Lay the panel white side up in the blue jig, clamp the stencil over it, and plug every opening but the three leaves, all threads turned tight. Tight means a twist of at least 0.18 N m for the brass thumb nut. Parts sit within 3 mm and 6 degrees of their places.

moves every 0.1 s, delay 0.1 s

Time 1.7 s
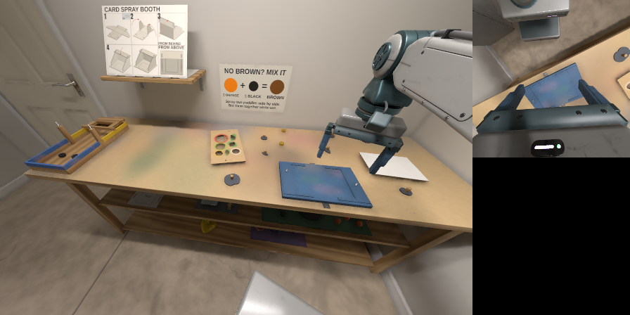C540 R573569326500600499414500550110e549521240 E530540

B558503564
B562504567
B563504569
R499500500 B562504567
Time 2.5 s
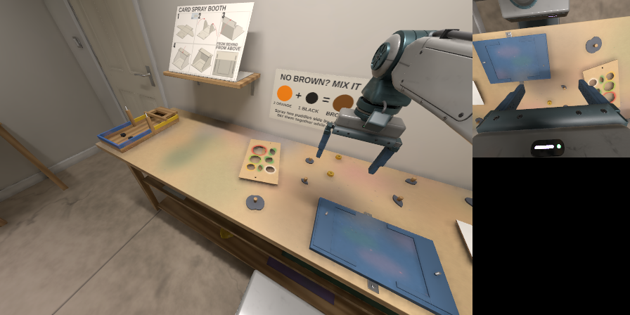C540 R572570326500600499414500550110e549521239 E530540

R501499499 B514501513
hold
hold
hold
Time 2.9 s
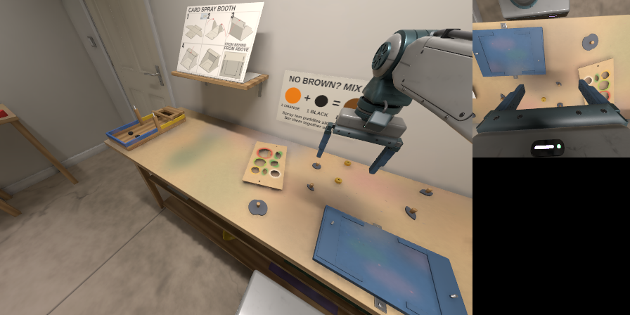C540 R572569326500600499414500550110e550521242 E530540

R501501500
hold
R500500500
hold
hold
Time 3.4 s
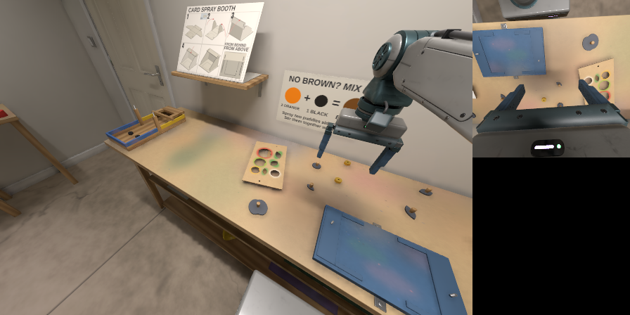C540 R572570326500600499414500550110e550521241 E530540

hold
B500500500 E497500
E482500
E454500
E420500
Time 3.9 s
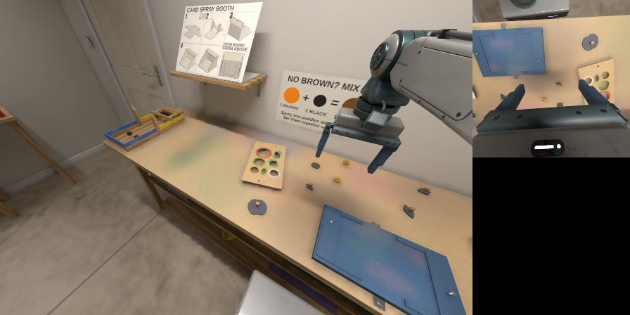C540 R572570327500600499413500550110e550521242 E530540

E389500
E367500
E357500
E361500
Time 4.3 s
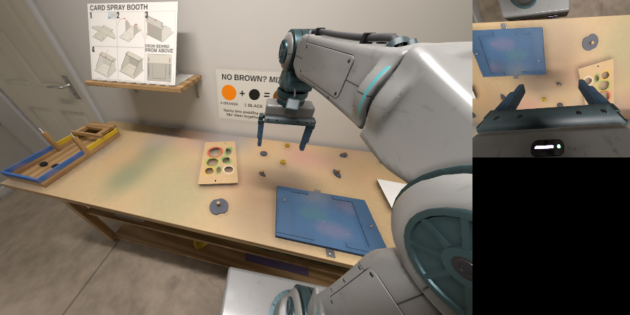C540 R526570346500600499400500510110e540521260 E506540

E378500
E406500
E442500
hold
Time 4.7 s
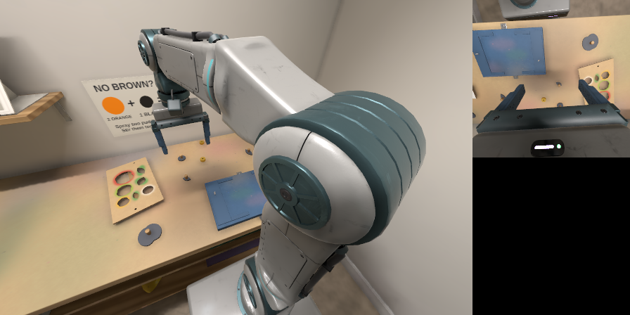C540 R466570343500600499408500461110e521521274 E477540

hold
hold
hold
hold
